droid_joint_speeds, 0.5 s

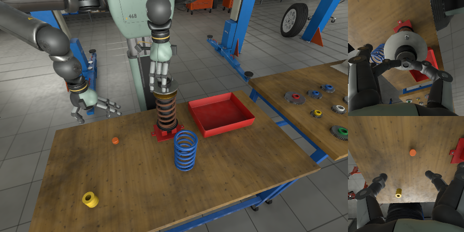R joints 105 59 -118 118 -73 -1 57, 442 -312 205, 0 -1 -100, -1 100 -1, 86, tips 0 -53 145, 23 103 129, 0 51 147, -23 103 129. L joints 116 11 -105 108 -73 21 155, 444 -3 336, -1 0 -100, -85 52 1, 17, tips 0 19 129, 23 -77 145, 0 -16 131, -23 -78 145. Torso joints 770. Base. Camera 990 -126 686, -67 20 -72, 30 95 -2

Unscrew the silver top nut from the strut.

[0.00, 0.00, 0.00, 0.00, 0.00, 0.00, 0.00, 0.31, 0.000, 0.000, 0.000, 0.000, 0.000, 0.000, 0.000, 0.000, 0.000, 0.000, 0.000, 0.000, 0.20, -0.05, -0.22, 0.05, 0.28, 0.10, -2.04, 0.75, 0.000, 0.012, 0.000, 0.000, -0.038, -0.023, 0.000, -0.017, 0.001, 0.000, -0.036, -0.021, -0.001, 0.000, 0.000, 0.000]
